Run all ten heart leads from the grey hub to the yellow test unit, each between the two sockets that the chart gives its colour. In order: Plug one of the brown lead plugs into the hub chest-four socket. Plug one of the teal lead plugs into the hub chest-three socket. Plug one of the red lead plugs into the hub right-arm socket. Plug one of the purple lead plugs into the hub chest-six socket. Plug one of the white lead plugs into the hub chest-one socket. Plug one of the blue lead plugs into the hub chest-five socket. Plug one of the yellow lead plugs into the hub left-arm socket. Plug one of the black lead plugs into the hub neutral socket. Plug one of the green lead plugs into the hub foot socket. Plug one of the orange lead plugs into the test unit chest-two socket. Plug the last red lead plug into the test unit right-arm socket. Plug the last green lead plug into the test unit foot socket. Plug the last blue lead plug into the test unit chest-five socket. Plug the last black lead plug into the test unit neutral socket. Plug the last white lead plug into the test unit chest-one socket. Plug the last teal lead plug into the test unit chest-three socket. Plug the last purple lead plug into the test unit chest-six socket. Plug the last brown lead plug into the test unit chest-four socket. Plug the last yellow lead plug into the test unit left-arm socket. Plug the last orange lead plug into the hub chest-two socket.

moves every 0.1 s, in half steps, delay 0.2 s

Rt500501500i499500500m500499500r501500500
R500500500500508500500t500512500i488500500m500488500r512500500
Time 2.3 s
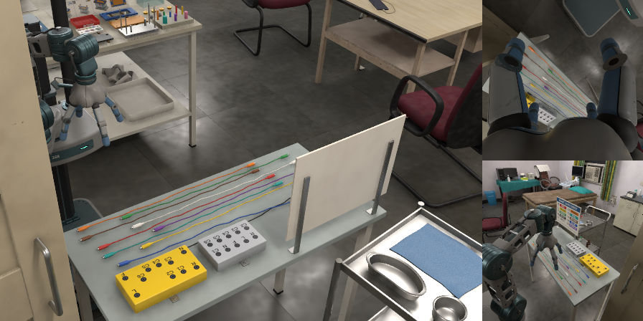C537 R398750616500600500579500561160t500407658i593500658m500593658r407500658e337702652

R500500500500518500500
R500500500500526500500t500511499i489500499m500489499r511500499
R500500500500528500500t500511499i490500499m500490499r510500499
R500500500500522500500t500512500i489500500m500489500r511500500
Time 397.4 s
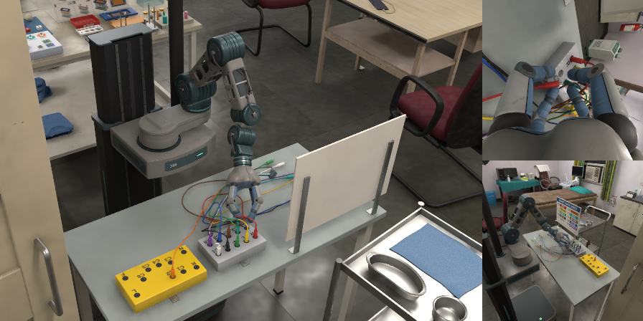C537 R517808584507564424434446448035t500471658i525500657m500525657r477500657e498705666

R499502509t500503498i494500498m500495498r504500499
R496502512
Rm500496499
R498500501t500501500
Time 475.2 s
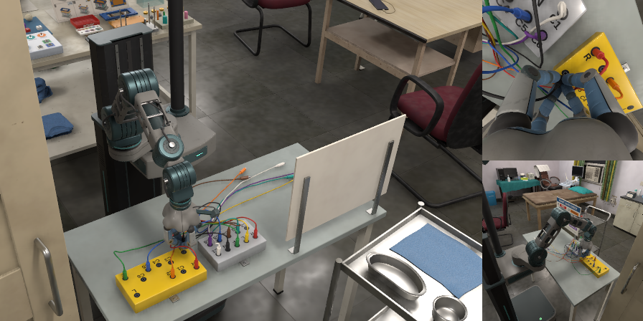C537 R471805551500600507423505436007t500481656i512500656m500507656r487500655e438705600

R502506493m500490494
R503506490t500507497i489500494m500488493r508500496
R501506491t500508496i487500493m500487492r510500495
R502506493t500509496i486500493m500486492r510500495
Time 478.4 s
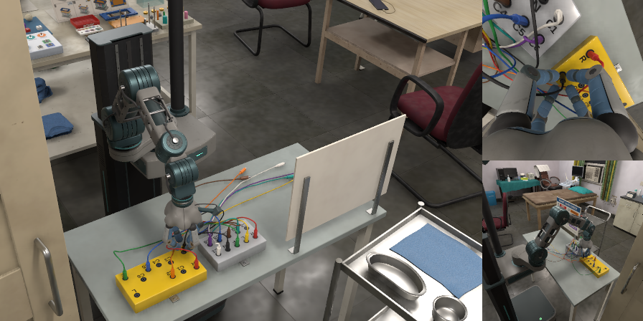C537 R473803550500600501423501436024t500478657i522500657m500521657r479500657e438703603

R500500500t500504500i495500500m500495500r504500500
hold
Rt500504500i495500500r504500500
Ri497500499m500497499r503500499
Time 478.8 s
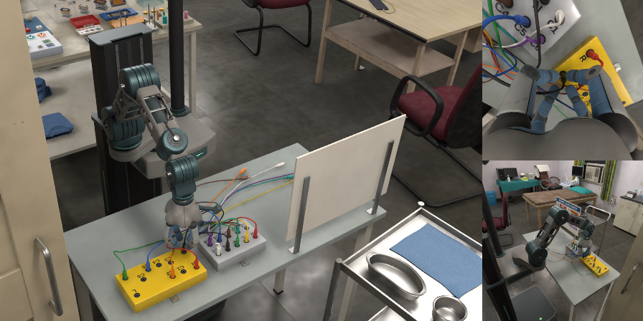C537 R473803550500600500423500436022t500479657i521500657m500521657r479500657e438703604

Rt500505498i492500496m500492496r508500496
Rt500501499i497500499m500497499r503500499
Rt500504498i493500497m500494497r506500497
Rt500502501i499500502m500500502r500500502
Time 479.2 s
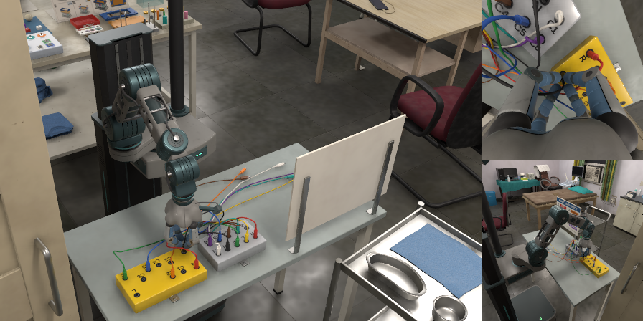C537 R473803550500600500423500436012t500484657i515500656m500515656r485500656e438703604

Rt500501502m500499502
Rt500501502i499500502m500499502r500500502
Rt500504501i496500501m500496501r503500501
Rt500505500i495500500m500495500r504500501
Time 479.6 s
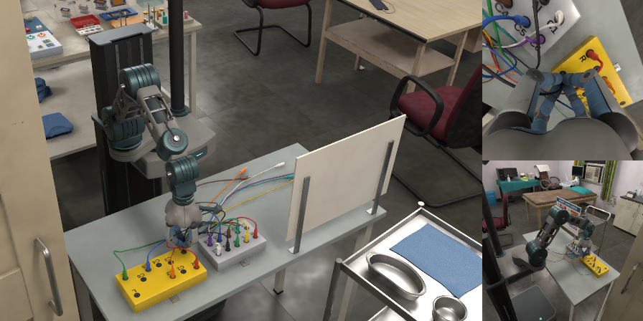C537 R473803550500600500423500436007t500486657i512500657m500513657r487500656e438703604

Rt500501499i499500499m500494499r505500500
Rt500505498i493500497m500493497r506500498
Rt500509496i488500494m500489494r510500494
R500510500
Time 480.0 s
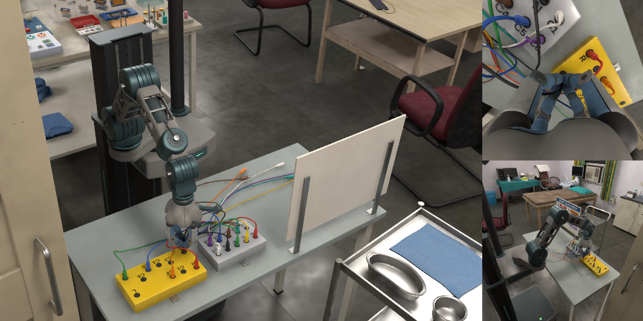C537 R473803550500600500423500436004t500488658i511500658m500511659r488500659e438703604

R500518500t500509496i488500494m500488494r511500494
R500528500t500509495i487500493m500487493r512500493
R498534501t500510495i486500492m500486492r513500493
R500526500t500511494i484500491m500485491r514500492
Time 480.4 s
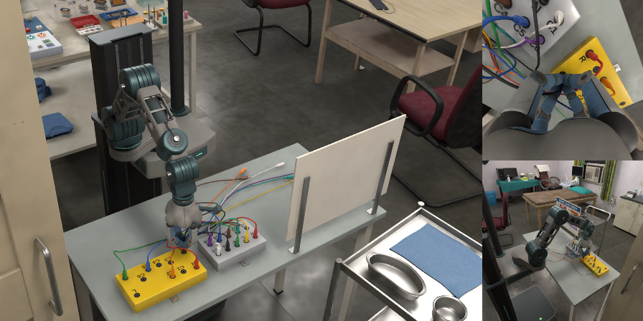C537 R473803550500600499423500436001t500489658i510500658m500510658r489500658e439703603

Rt500507497i490500495m500491495r508500496
hold
hold
R498514501t500505497i492500496m500492496r507500496
R498502501t500501498i498500498m500497498r503500498
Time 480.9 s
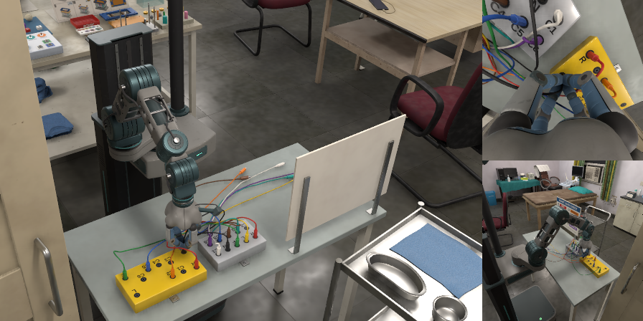C537 R473804550501600499423500436001t500490658i509500658m500510658r489500657e439704603

R500498500t500492499i508500499m500507499r493500499
R500494500t500495500i506500500m500506500r495500500
R500482500t500483500i519500500m500519500r482500500
R500470500497500499500t500485500i517500500m500517500e487494516
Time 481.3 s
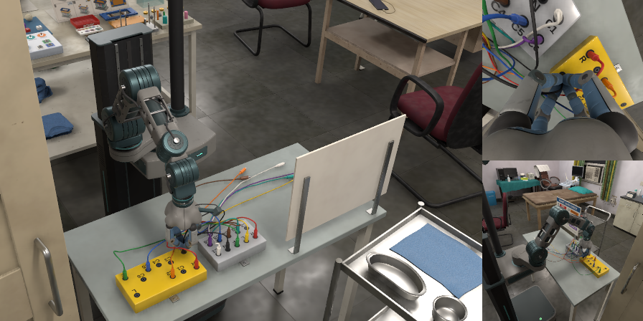C537 R473804550500600500423500436005t500487657i511500657m500511657r488500657e439703603

R501458502490500497500i513500500
R499448503483500496500t500496500i505500500m500505500r495500500
R501438502478500493500
R499434503474500493500
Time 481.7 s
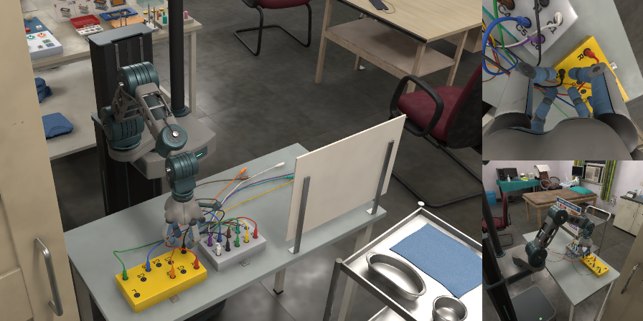C537 R473799550501600497423499436039t500471657i529500657m500529657r471500657e437702606

R499430503474500493500
R501432508476498494500t500504500i495500500m500495500r504500500
R519452533481486495500
R537476563484472493500t500504500i495500500m500495500r504500500
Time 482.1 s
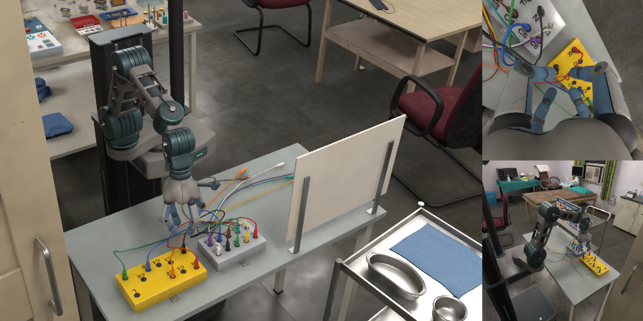C537 R473785550506598479423491437042t500470657i530500657m500530657r470500657e430696618

R550492586484460493500t500501500i498500500m500499500r501500500
R556498596482454492500t500506498i490500496m500490496r509500497
R557502598481452490500t500502500i499500500m500499500r502500500
R556504594481450490500t500505498i491500497m500491497r508500497
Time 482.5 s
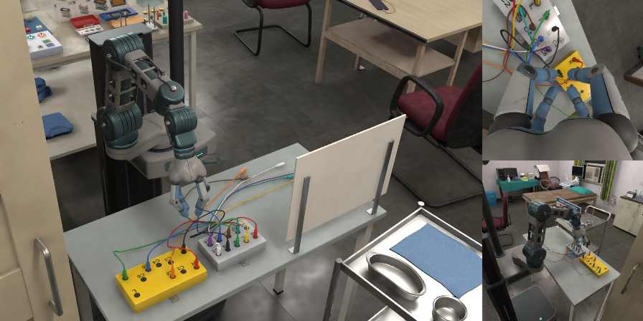C537 R479778561515594468435486426032t500474657i525500657m500525657r474500657e423692630

R552506589483450489500t500498501i503500501m500503501r497500501
R551508588483450489500t500503499i494500498m500494498r506500498
R550508586483450489500t500498502i505500502m500505502r496500502e479498517
R549508584483450489500m500504502r497500502
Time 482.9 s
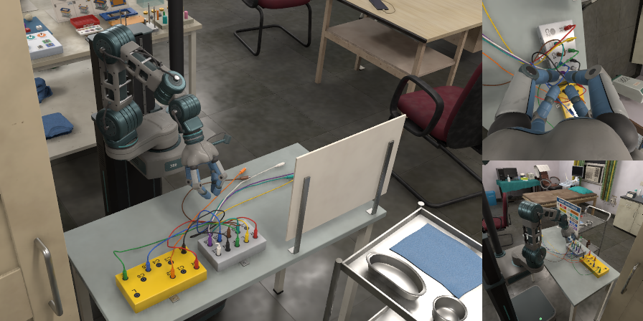C537 R492778580534587464463477410022t500478656i519500656m500519655r480500655e415691638

R549510582485450489500
R551512581485448489500
R551512581488448490500e510500503
R549512584488448490500e520500501
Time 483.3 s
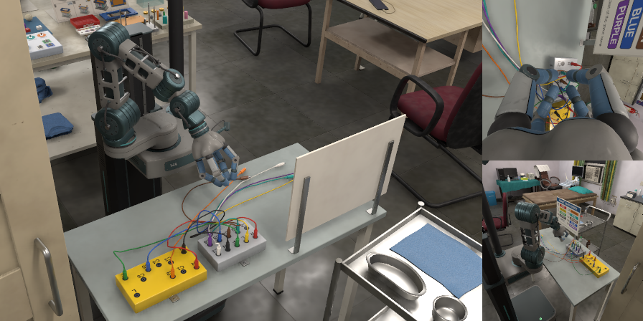C537 R503780598552579469494466406028t500476658i523500657m500523657r477500657e412690640

R549512584489448489500e529502497
R554516584492446490500e538502492
R554518584492446490500
R555518586493446492500
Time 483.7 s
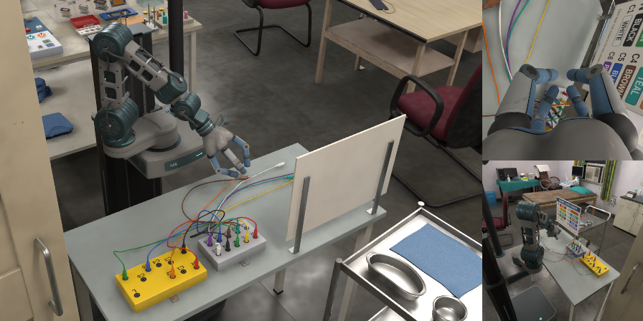C537 R514782616567573484526457414029t500476658i524500657m500524657r476500657e415690640

R557522587495446491500
R561526590495446493500
R563532596497446493500
R565538597497448493500
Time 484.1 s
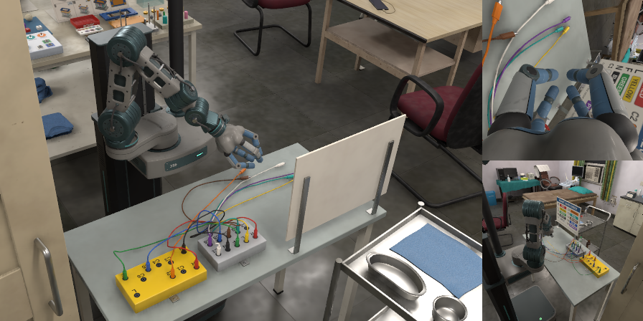C537 R526786634573568507554450432029t500476658i524500657m500524657r476500657e427692636

R563550598500450494500
R559560593500456496500
R542562565501472497500
R524554536504488500500
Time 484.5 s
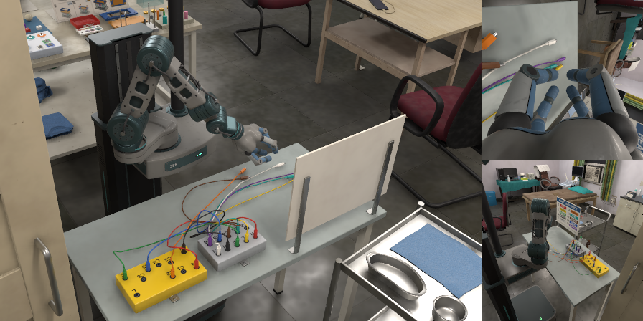C537 R539794655568565533572445458029t500476658i524500657m500524658r476500657e450696631

R509534513
R503516503
R501504502
hold
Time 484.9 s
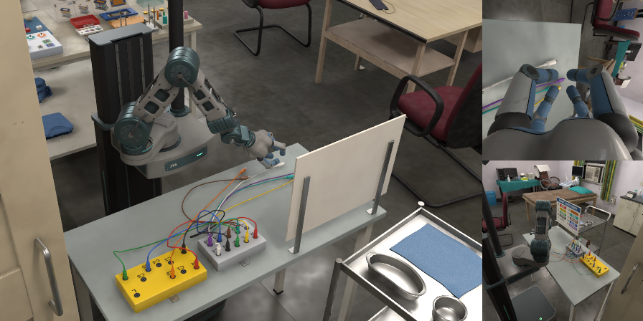C537 R545805665564564543577446466029t500476658i524500657m500524658r476500657e467703630

hold
hold
R509508512
R518518525501502502500
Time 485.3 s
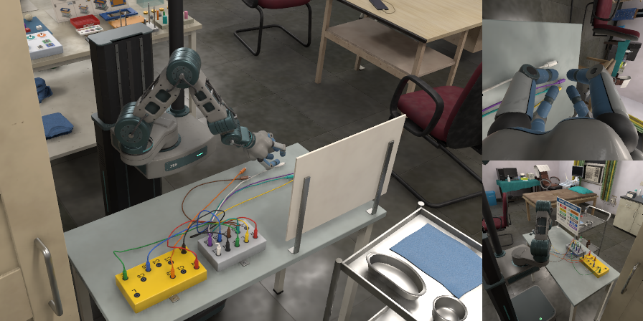C537 R545805665564564543577446466029t500476658i524500657m500524658r476500657e467704630

R527532537501504502500
R527540537500504500500
R519542527497504499500
R510536515
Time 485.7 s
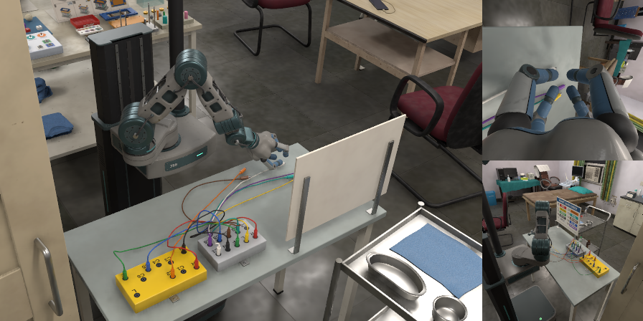C537 R550810671564564542577447465029t500476658i524500657m500524658r476500657e472706633

R503526507
R498520501
R499512498e498512501
R499508498t500505500i495500500m500495500r505500500e500508500
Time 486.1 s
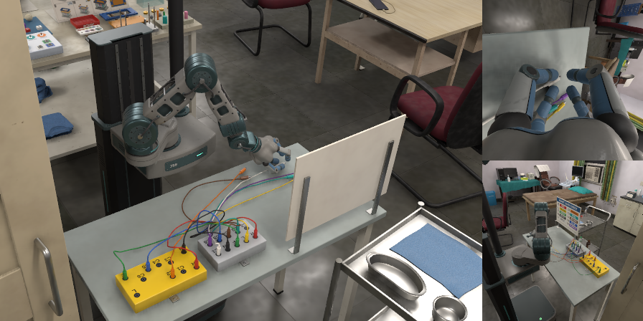C537 R552817674565565540576446464029t500476658i524500657m500524658r476500657e479711637

Re504504500
R500508500t500504500i495500500m500495500
R500506500t500499500r499500500
R500508500t500502499i496500498m500496498r503500499
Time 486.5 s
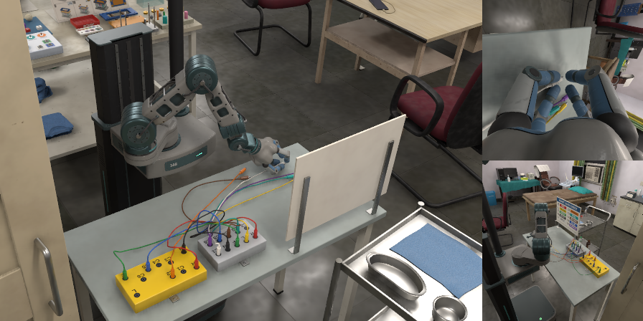C537 R552818674565564540576446464019t500482657i520500657m500520658r481500657e480712637

hold
hold
Rr502500499
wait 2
R497504499
R497498499
R499490498
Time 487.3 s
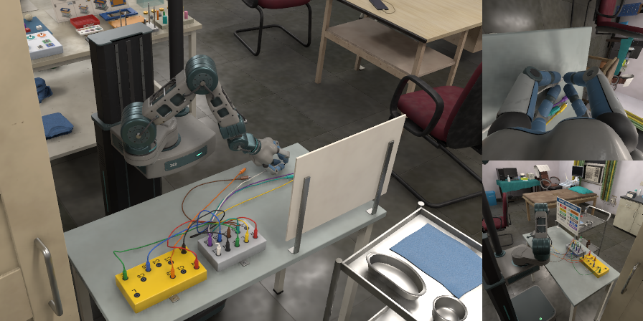C537 R552818674565564540576446464014t500483657i516500656m500516656r482500656e480712637

R500482500
R500470500
R500466500
R500476500
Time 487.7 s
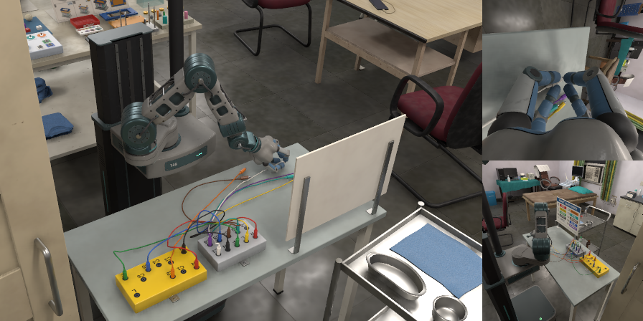C537 R552816674565565540576446464015t500482657i516500656m500516656r481500657e479711637

hold
hold
hold
R493484481498508501500
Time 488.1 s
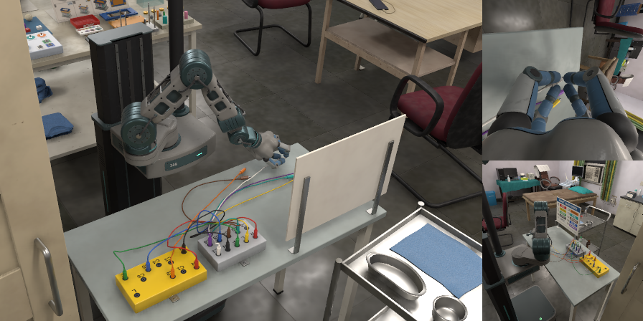C537 R552812674565565540576446464015t500482657i516500656m500516656r481500657e476708636

R485470461497518503500
R477468447497532510500
R477476440499544513500r503500499
R479482440501550515500t500502499i499500499m500498499r504500498
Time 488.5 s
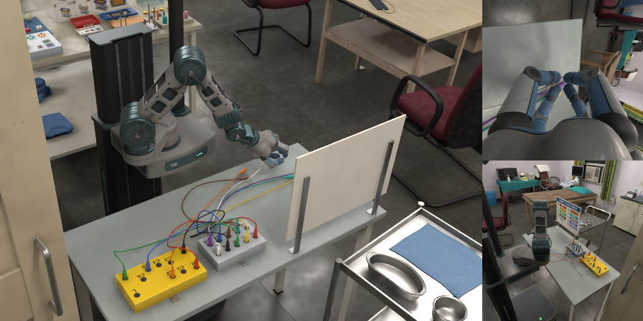C537 R549808668567566534574447458015t500482657i516500656m500516656r481500657e471705636

R478484442501552515500t500503499i498500499m500497499r505500498
R478488444501554513500t500504498i497500498m500497498r506500497e472482515
R482488447500554511500t500505498i496500498m500496498r507500497e486486514
R485492450502554510500i496500498r508500496e492490514
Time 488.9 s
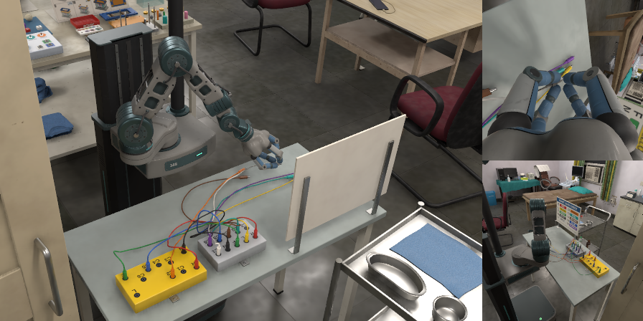C537 R545804655567573511560454434013t500482657i515500655m500514655r482500656e460699639

R483492451501554508500t500505497m500497498r509500496e497494514
R483492451500556504500e506498515
R484494453500556504500m500498499e512500515
R484496453501554502500e518502514
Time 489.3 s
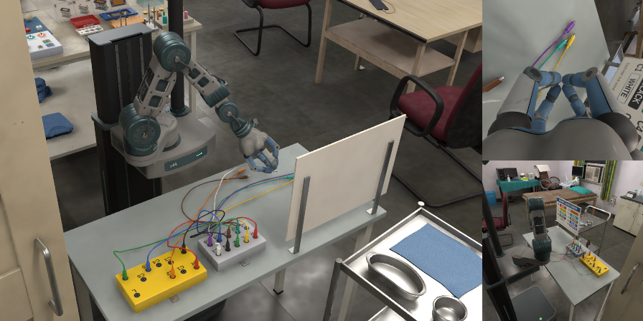C537 R541803644562577487534459415009t500483656i512500653m500512653r482500656e457697641

R484496453498554501500e527502515
R484496453497554499500e532504517
R484496453497554497500e537506518
R483496451494554496500e539508517
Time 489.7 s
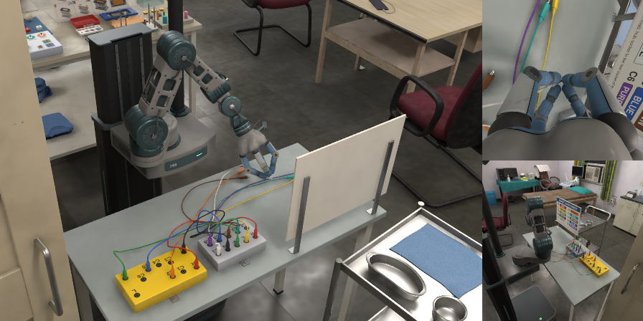C537 R537802633552578465499459409009t500483656i512500653m500512653r483500656e461696643

R483498451494554496500e539514519
R484498448493554494500e543514518
R481500445491554493500e548514518
R483500444488552492500t500504499i499500500m500499500r507500497
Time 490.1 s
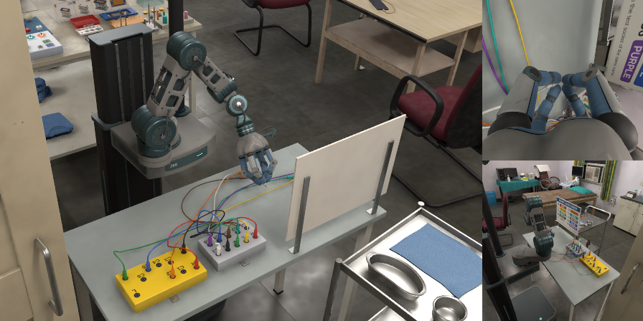C537 R533801623536575445464457417009t500483656i512500653m500511653r483500656e468698647

R481500441488552492500t500505498i498500499m500498499r508500496
R477502436488550492500t500503499i501500501m500501501r505500498
R475504428487548494500t500501500i504500502m500504502r502500500
R470508411489536504500
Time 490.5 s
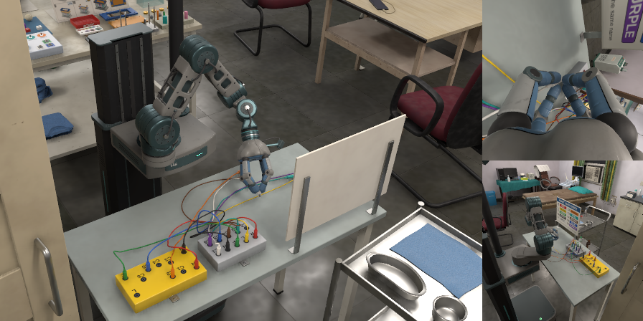C537 R528801610516569430433455440009t500483656i512500654m500512654r483500656e477702649

R462514397492522514500r503500499
R464526413498510516500
R475532447500504511500t500502499i499500500m500499500r504500498
R490528478t500503498i498500499m500498499r505500497
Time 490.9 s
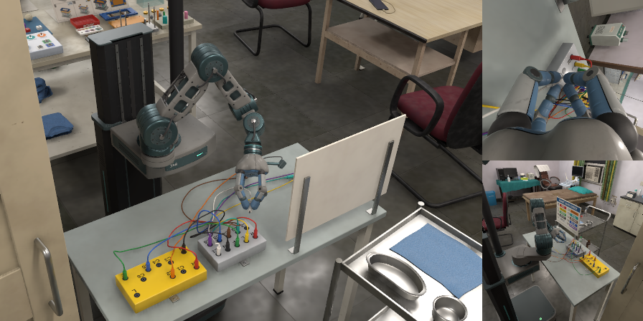C537 R520803591496564424424449461014t500482657i515500655m500515655r481500657e485706645

R495518493t500504498i497500498m500497498r506500497
R500510500t500501499i501500500m500501500r503500499
hold
hold
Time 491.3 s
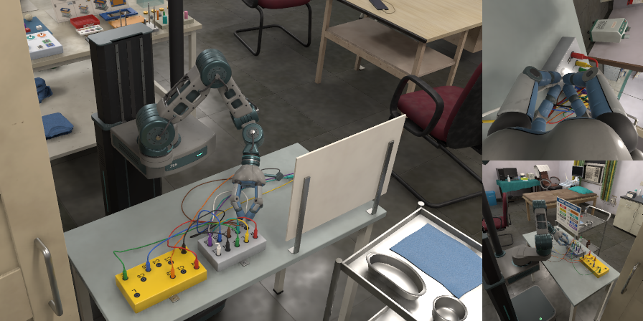C537 R518808586493564424425446461012t500483656i514500654m500513654r482500656e489709642

R500500500
hold
Rr502500499
Rt500499500i504500501m500504501r499500499
Rt500496501i506500502m500507502r496500500
Rt500496501i507500502m500507502r496500501
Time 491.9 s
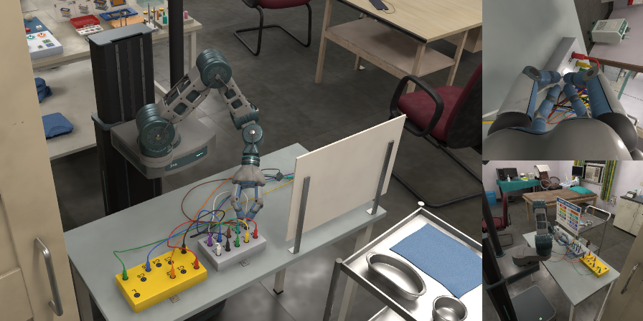C537 R518808586493564424425446461014t500482656i515500655m500515655r482500657e489710642

Rt500496501r496500501
Rt500497501r496500502
R499504503t500499500r495500502
R500512506r494500502
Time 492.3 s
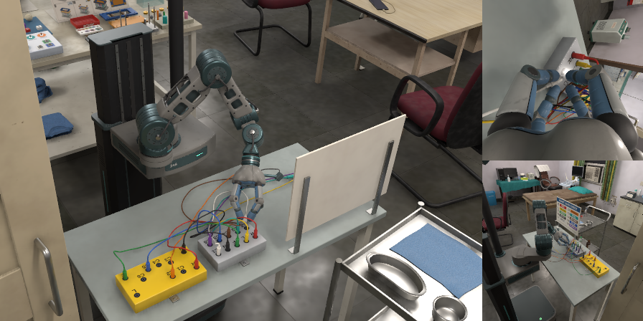C537 R518808586494564424425446461025t500478657i522500657m500522657r480500656e489710642

R502518510t500505500i496500500m500496500r501500502
R504518511t500501500r495500502
R504516509i495500500m500495500
R505514507t500500499i495500500m500495500
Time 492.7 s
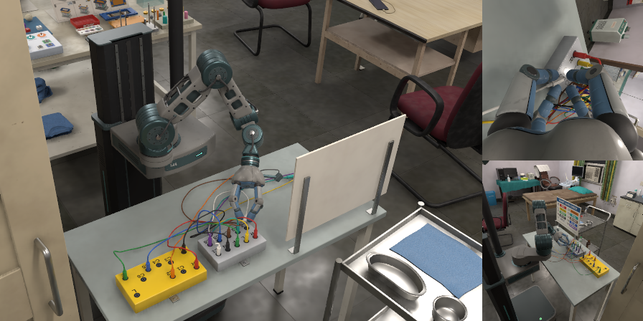C537 R518809587493564423425446462026t500477658i522500657m500522657r485500654e490711643

Ri495500500m500495500
Ri495500500m500495500
R506506504i501500500m500495500
R505506509m500495500
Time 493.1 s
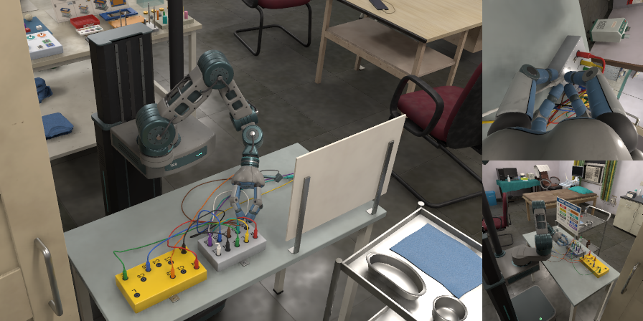C537 R518810588493564423425446462021t500476658i517500658m500516657r490500651e490711644

R504500511m500495500
R504490509m500495500
R500474506i498500499m500498499r498500501
R500462504t500505498i492500497m500494496r506500498
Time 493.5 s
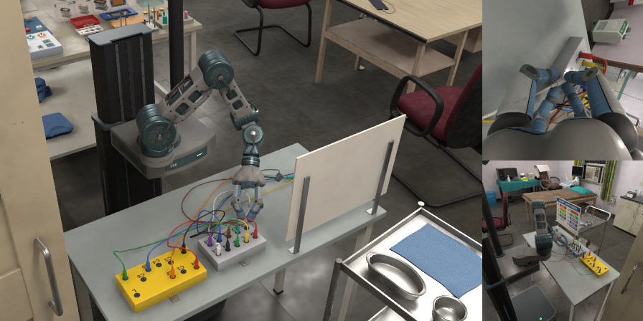C537 R518811589493564424426446461015t500477658i518500658m500511658r481500656e490711644

R500466504t500509496i487500494m500489493r512500495
R501482502t500510495i485500492m500487491r514500493
Rm500488492r510500495
Rt500506498i490500495m500490495r506500498
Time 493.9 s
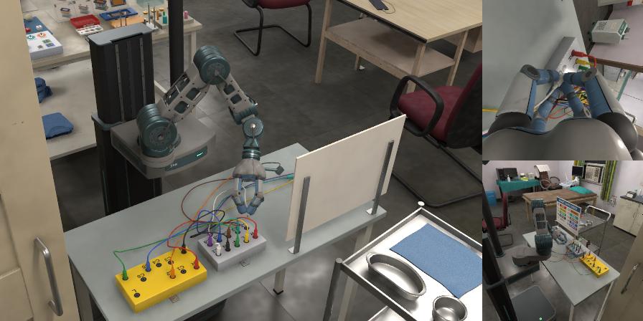C537 R518805591494565424425446461008t500480656i514500656m500507656r483500655e487707644

Rt500505498i493500496m500493496r502500499
hold
Rt500505498m500492496
R498494501502502499500t500507497i490500495m500490494r505499498
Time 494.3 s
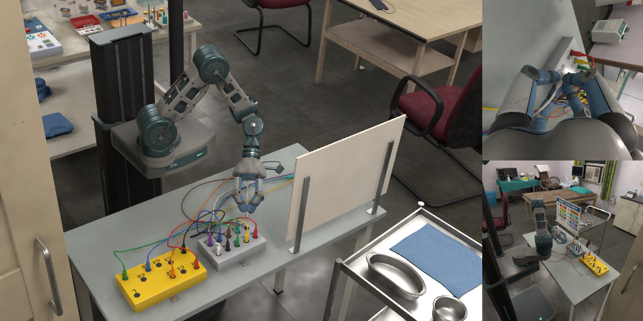C537 R518804591494564424425446461007t500480656i513500656m500507656r486500654e487707644

R487470499507506497500t500512494i482500490m500482489r513499493
R472442494515512494500t500515492i478500486m500478485r517499490
R441426480527520492500t500516491i477500485m500476483r517499489
R415424462535526491500t500518490i474500482m500473480r519499487
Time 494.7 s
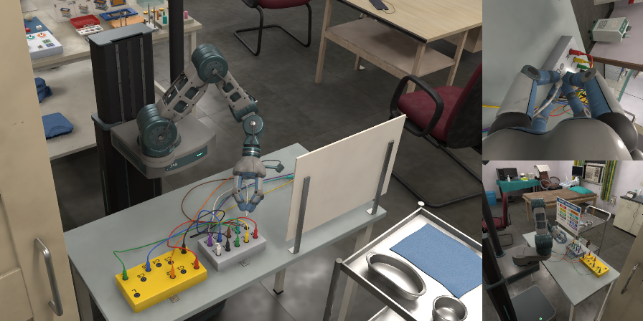C537 R518802591493566425424448461007t500481656i512500656m500507656r487500654e484705643

R403438443539530491500t500520488i471500479m500471477r522499485
R404454430541534489500t500521488i470500478m500469476r523499485
R413470418540534487500r523499485
R417482408539534485500r522499485
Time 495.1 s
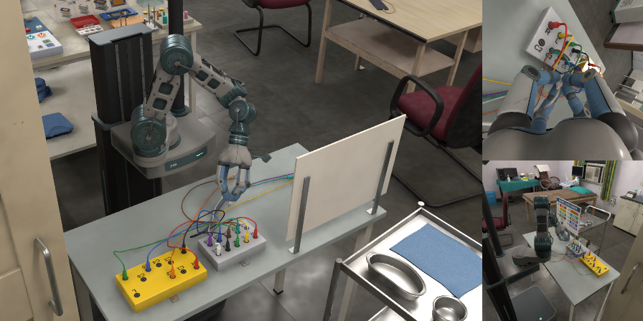C537 R502787584487582444415462464006t500481655i511500655m500506655r488500653e458694631

R424496398538534483500t500518490i473500481m500472479r519498487
R432508391537534479500t500516491i476500484m500475482r516498490
R440522384534532478500t500515492i478500485m500477484r515498491
R448536381532530477500t500518491i475500483m500474481r518498489e491542398
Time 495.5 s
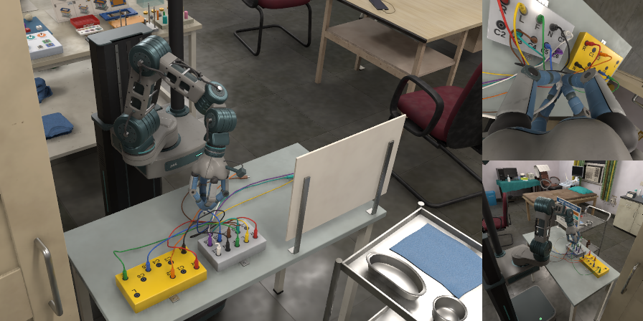C537 R485784567486595473404480479006t500482655i511500655m500506655r489500653e443693623

R461556382523524482500t500520489i472500480m500471478r521498486e498556389
R474570392515516488500t501521488i470500478m500469476r523498484
R490570424506508493500r522498484
R502560456500502496500r522497485
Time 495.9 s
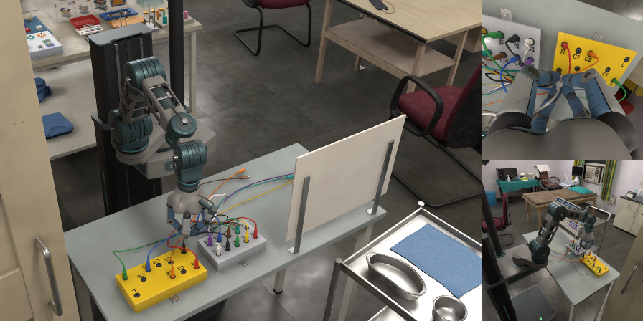C537 R474791543496600497400496497006t500481656i511500655m500506655r488500653e442701603

R506536483t501521488r522497485
Rt501521488r522497485
R504504500t501519489i473500481m500472479r519497487
Rt500514493i479500487m500478485r515500491
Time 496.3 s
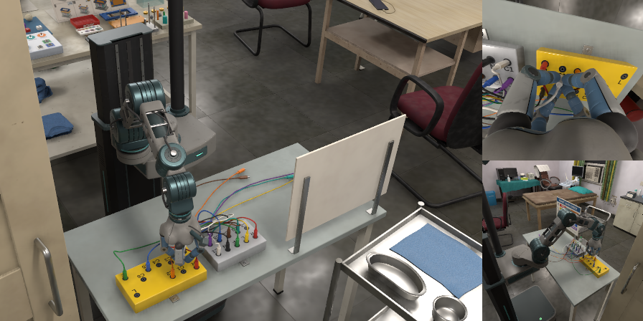C537 R472803532500600501400500500006t500482655i511500655m500506655r489500653e444709591

hold
hold
R500500500
Rt500516492i477500485m500476483r517500489
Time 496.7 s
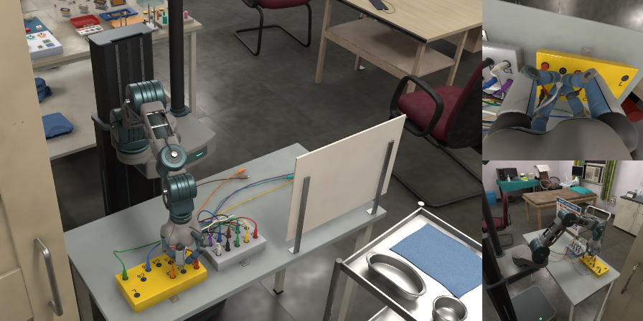C537 R473803532500600500400500500006t500481656i512500655m500506656r488500653e444709592

R500510496t500517491i475500483m500474481r519500487
R502520493
R502522495r520500487
R499518498
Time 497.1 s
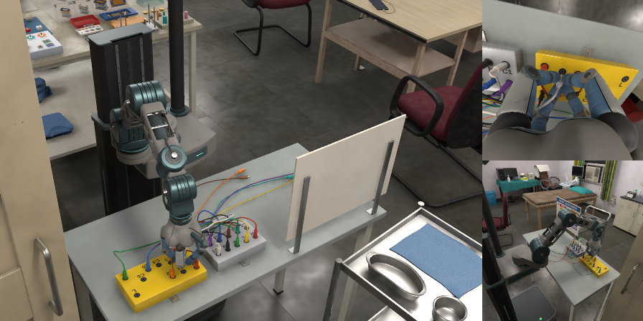C537 R473804532500600500400500500006t500481656i511500655m500506656r488500653e444709591

R497514497
R493514494t500520489i471500479m500470477r523500484
R493518494t500522487i468500475m500467473r526500481
R495522498t500525484i465500471m500464469r529500477
